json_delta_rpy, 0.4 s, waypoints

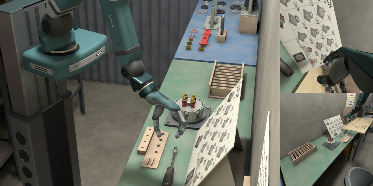R 585 -89 210, 27 -43 -86, 92 38 10, 43, tips 15 18 124, 24 76 125, 7 77 125. Base. Camera 1182 -1097 1041, -50 71 -50, 83 56 -2

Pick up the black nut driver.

{"arm": {"position": {"x": 0.4, "y": -0.1, "z": -106.1}, "thumb": {"thumb_x": 0.1, "thumb_y": -0.3, "thumb_z": 0.0}, "index": {"index_x": 0.0, "index_y": 0.5, "index_z": 0.0}, "middle": {"middle_x": -0.1, "middle_y": 0.0, "middle_z": 0.1}}}
